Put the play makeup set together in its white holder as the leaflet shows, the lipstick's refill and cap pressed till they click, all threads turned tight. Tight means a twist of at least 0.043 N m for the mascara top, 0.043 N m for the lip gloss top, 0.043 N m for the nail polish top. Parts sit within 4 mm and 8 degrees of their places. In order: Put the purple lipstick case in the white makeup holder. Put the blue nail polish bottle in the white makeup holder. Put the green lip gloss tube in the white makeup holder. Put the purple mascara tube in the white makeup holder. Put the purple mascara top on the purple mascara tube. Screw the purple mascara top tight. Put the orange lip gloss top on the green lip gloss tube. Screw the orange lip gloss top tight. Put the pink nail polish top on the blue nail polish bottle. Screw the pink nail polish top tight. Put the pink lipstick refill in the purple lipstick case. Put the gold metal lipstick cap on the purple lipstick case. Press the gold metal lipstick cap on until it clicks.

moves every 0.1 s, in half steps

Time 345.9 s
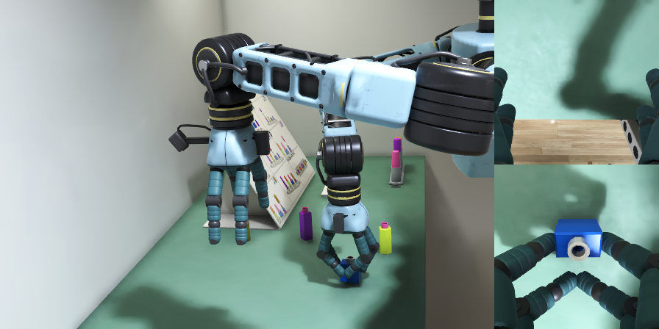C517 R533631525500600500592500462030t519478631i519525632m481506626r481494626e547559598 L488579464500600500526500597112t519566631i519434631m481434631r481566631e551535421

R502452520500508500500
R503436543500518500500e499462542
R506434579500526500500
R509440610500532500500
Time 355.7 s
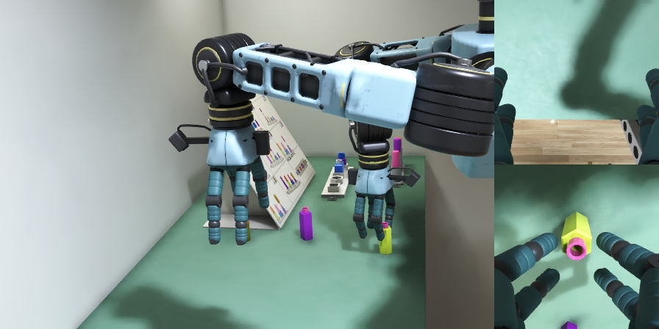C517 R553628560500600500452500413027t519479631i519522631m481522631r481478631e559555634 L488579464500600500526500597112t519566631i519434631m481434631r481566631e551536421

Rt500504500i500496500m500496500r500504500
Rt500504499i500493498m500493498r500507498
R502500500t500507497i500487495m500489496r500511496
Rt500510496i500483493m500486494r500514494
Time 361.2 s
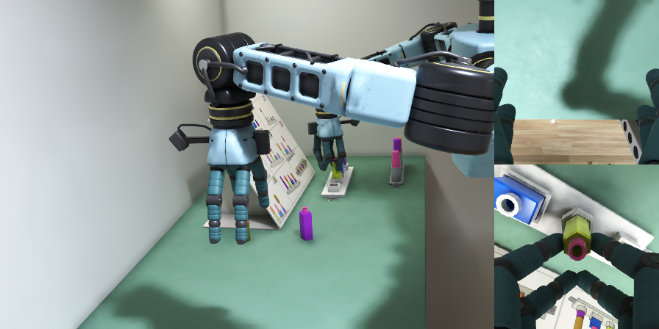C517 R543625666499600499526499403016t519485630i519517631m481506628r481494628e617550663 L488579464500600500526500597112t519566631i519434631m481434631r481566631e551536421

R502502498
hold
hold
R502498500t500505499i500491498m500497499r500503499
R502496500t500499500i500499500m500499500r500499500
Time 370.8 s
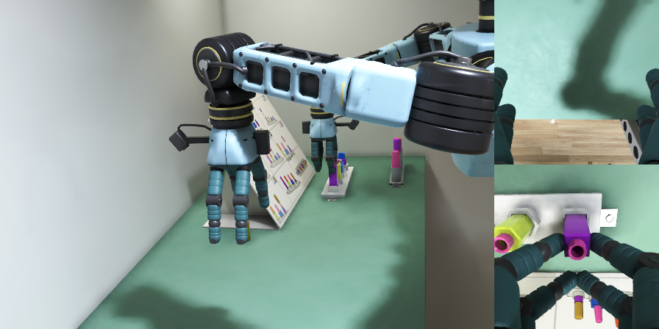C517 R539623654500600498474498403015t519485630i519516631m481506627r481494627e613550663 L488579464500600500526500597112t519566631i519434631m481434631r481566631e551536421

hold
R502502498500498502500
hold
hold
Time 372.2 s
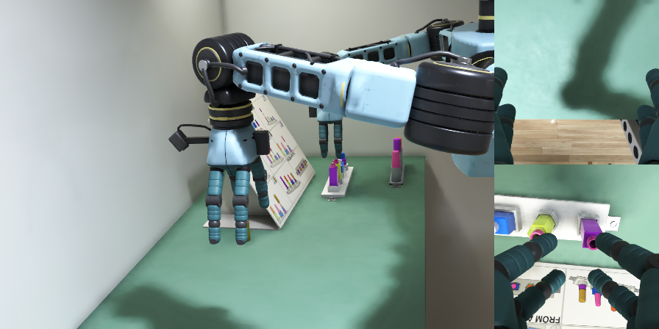C517 R543612657499600498484498401031t519476631i519523631m481518630r481482630e622548662 L488579464500600500526500597112t519566631i519434631m481434631r481566631e551536421

R616466577500468498500
R619476579500468498500e604508470
R621478579502468498500e601514464
R623480580502468498500m500501500r500499500
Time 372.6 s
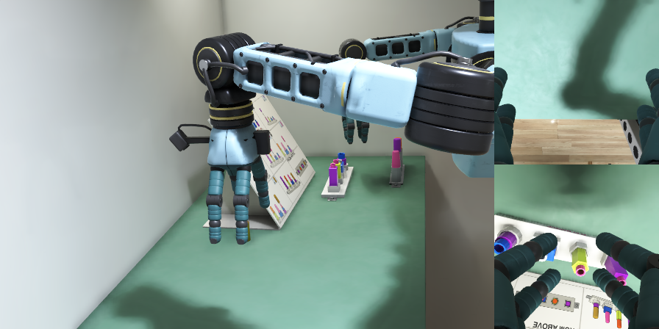C517 R564606670500600499503499400031t519476631i519524631m481523631r481477631e639549658 L489579464500600500526500597112t519566631i519434631m481434631r481566631e551536421

R623486580502468498500
R620504575502468498500
R609526568502470500500
R579546548502478500500
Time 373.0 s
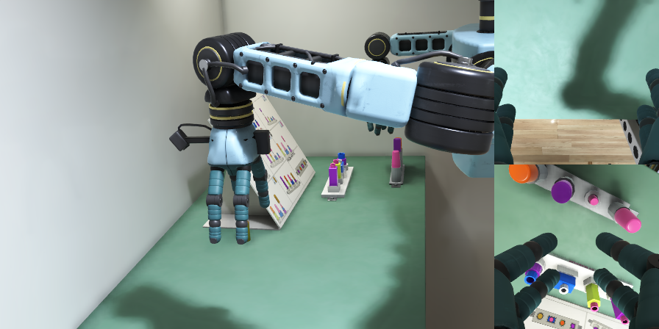C517 R582606682500600499520499402031t519476631i519524631m481524631r481476631e652550651 L489578464500600500526500597112t519566631i519434631m481434631r481566631e550536421

R545556528502486500500
R521552511
R508540503
R504524500e496508501
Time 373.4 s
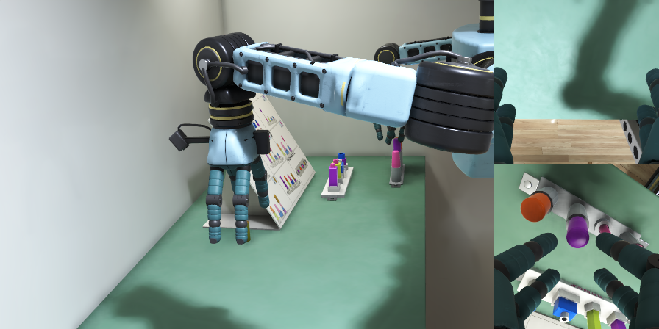C517 R588614686500600500526500404031t519476631i519524631m481524631r481476631e655550650 L488579464500600500526500597112t519566631i519434631m481434631r481566631e550536421

R502512498
R500504498500500500500
hold
hold
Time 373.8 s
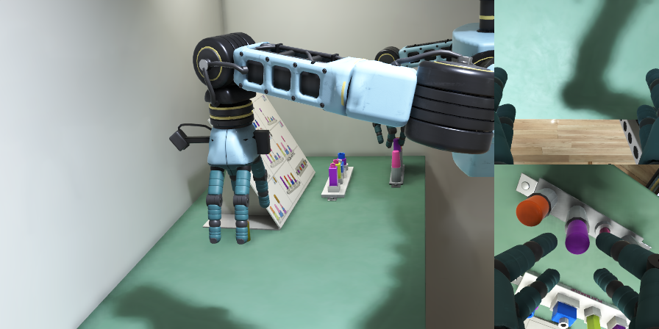C517 R588616686500600500526500404031t519476631i519524631m481524631r481476631e655551650 L489578464500600500526500597112t519566631i519434631m481434631r481566631e550535421

hold
R502498500
hold
Rt500512500i500488500m500488500r500512500
R502500498
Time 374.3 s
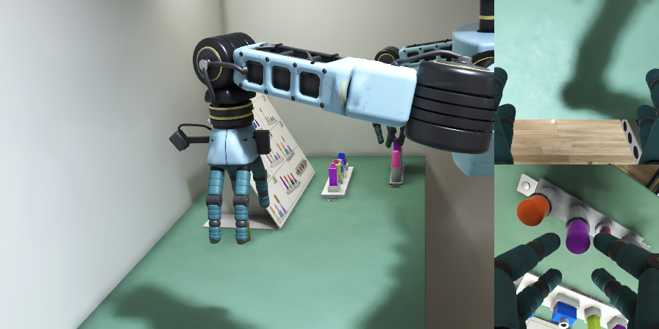C517 R588616686500600500526500404020t519482631i519519631m481519631r481481631e655551650 L489578464500600500526500597112t519566631i519434631m481434631r481566631e550535421

Rt500508500i500492500m500492500r500508500
Rt500503498i500494498m500495498r500505498
Rt500507496i500487494m500491495r500509495
Rt500511495i500482492m500486493r500514493
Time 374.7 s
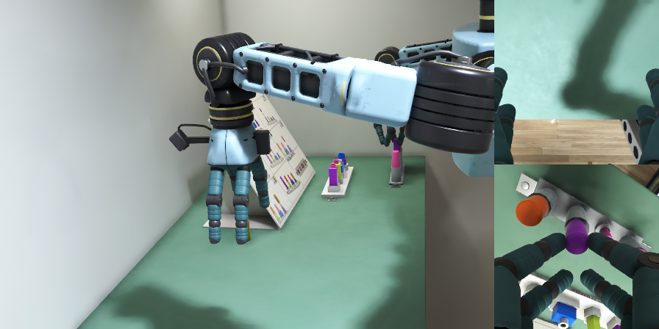C517 R588616685500600500526500404015t519485631i519516631m481509628r481491628e655551650 L489579464500600500526500597112t519566631i519434631m481434631r481566631e550535421

hold
Rt500512496i500483493m500492497r500508497
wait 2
R502494500
R502484498
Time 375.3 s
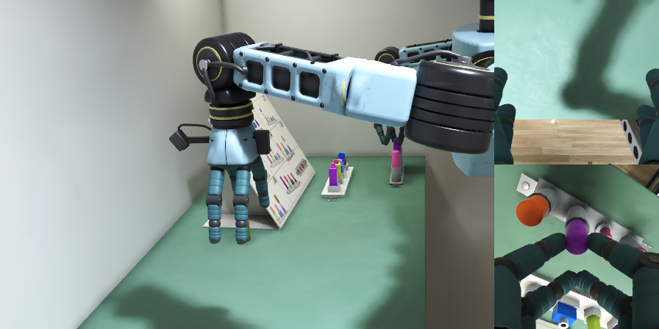C517 R588616686500600500526500404014t519485631i519516631m481506628r481494627e655551650 L489578464500600500526500597112t519566631i519434631m481434631r481566631e550535421

R502466498
R500446498
R500424498500498500500
R500406498500492500500
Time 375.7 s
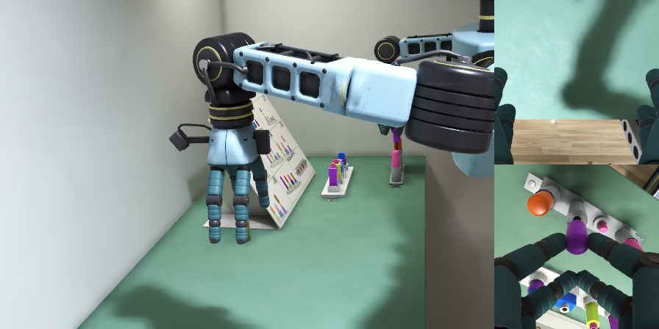C517 R588607685500600500527500404014t519485631i519516631m481506628r481494627e655551649 L489578464500600500526500597112t519566631i519434631m481434631r481566631e550535421

R490396487500478500500
R470396468500458500500e480500514
R446412447500442500500e465498524
R422442428500432500500e448496532
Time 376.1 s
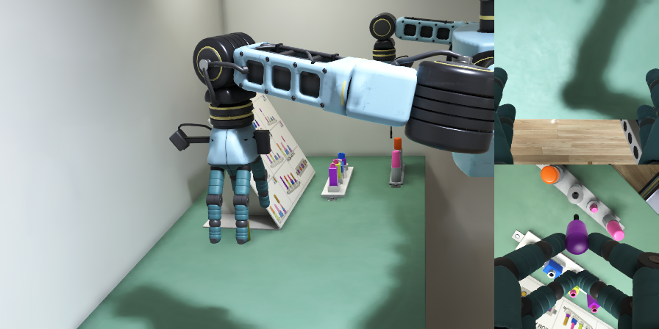C517 R582592681500600501547501412014t519485631i519516631m481506628r481494627e653550651 L489579464500600500526500597112t519566631i519434631m481434631r481566631e550535421

R407468418500428500500e437494535
R400486411498426500500
R398494409498426500500
R400500409498426500500
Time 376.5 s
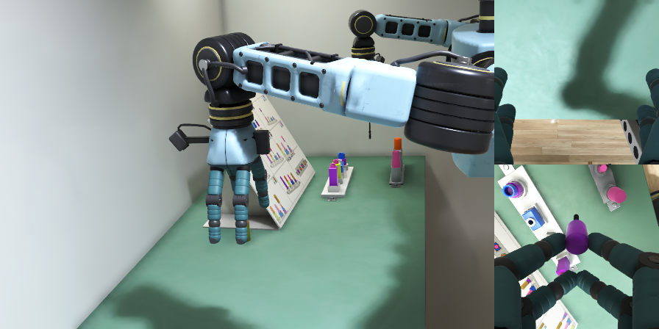C517 R566589667500600500578500438014t519485631i519516631m481506628r481494627e642549657 L488579464500600500526500597112t519566631i519434631m481434631r481566631e550536421

R400502411500426502500
R400502413500426502500
R405508418500430502500
R416520427498436502500
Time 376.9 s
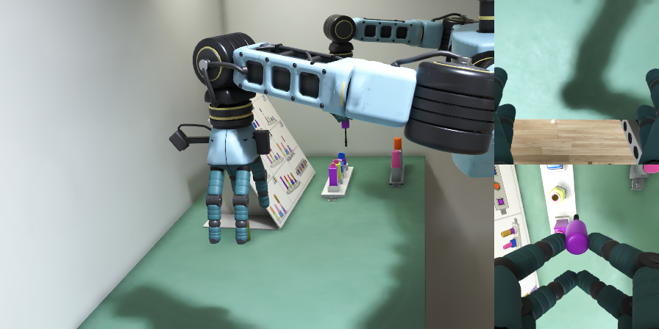C517 R550590654500600501596500473014t519485631i519516631m481506628r481494627e627547661 L488579464500600500526500597112t519566631i519434631m481434631r481566631e551536421

R437530442498446502500
R460536463498458502500
R480532479500472502500
hold
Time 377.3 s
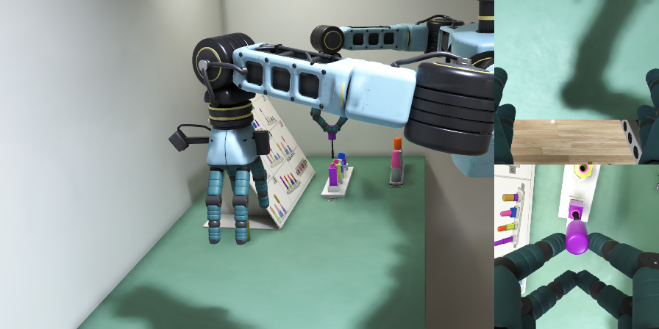C517 R543595648500600500600500495014t519485631i519516631m481506628r481494627e618547662 L488579464500600500526500597112t519566631i519434631m481434631r481566631e551536421

hold
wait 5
R502500498
hold
hold
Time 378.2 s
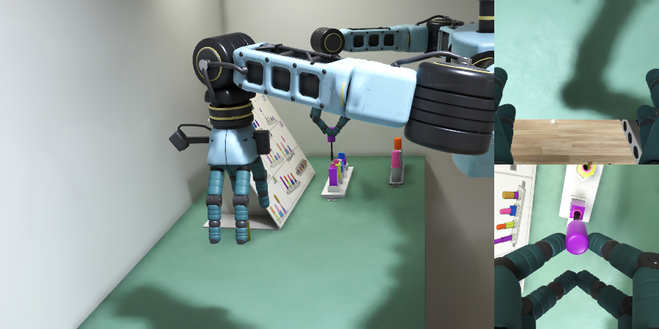C517 R543596648500600500600500497014t519485631i519516631m481506628r481494627e618547662 L489579464500600500526500597112t519566631i519434631m481434631r481566631e551536421

R502508498500500498500
R502518498
R502532498
R502544498
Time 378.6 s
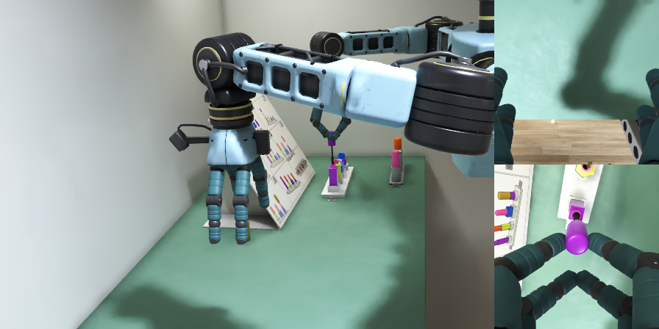C517 R543599648501600500600499497014t519485631i519516631m481506628r481494627e618547663 L488579464500600500526500597112t519566631i519434631m481434631r481566631e551536421

R502554498
R502558498
R502556500
R502550500
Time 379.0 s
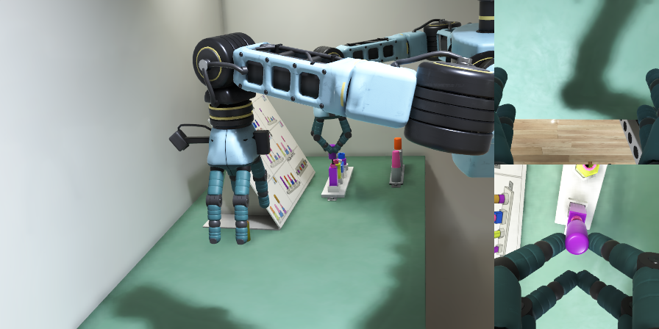C517 R543608647501600500600499497014t519485631i519516631m481506628r481494627e618549663 L489579464500600500526500597112t519566631i519434631m481434631r481566631e551536421

R502540500
R502528500500502500500
R500516500500516500500
R498512500500536500500
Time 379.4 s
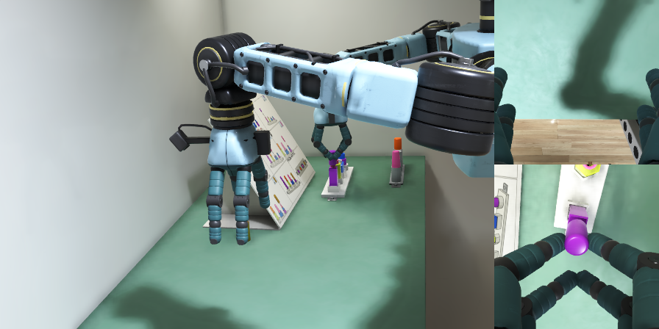C517 R543612647501600501600499493014t518485631i519515630m481506628r481494627e617549663 L489579464500600500526500597112t519566631i519434631m481434631r481566631e551536421

R492512503500566500500
R487512506498592498500
R487512510498618498500
R486510514498636500500e484498500
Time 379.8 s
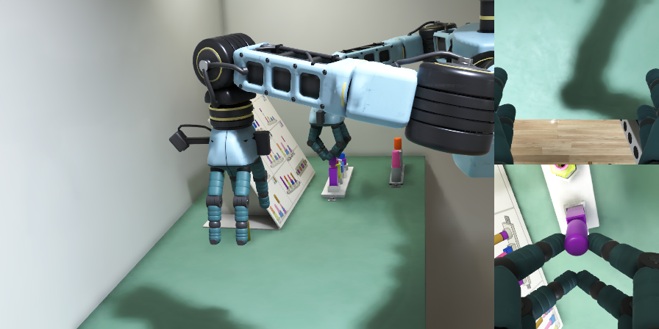C517 R540612648501600501584499446013t518485631i519515630m481506628r481494627e615550663 L489579464500600500526500597112t519566631i519434631m481434631r481566631e550536421

R488510519498648500500e490498501
R489508521500652500500e492498501
R493504521500652500500e496498501
R497504522500652500500
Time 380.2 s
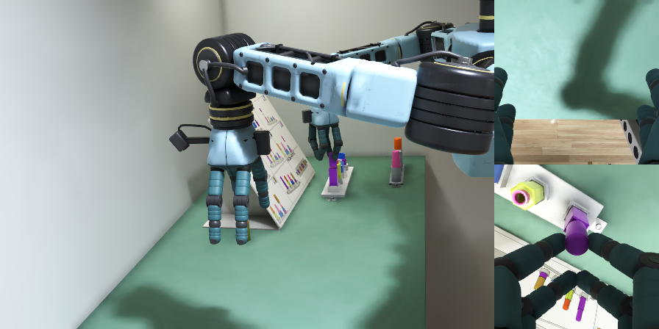C517 R539613651502600499518499402014t518485631i519515630m481506628r481494627e613549663 L489579464500600500526500597112t519566631i519434631m481434631r481566631e551536421

R503504525500652500500
R507504523500654500500
R513504522500654500500
R516504518500654500500
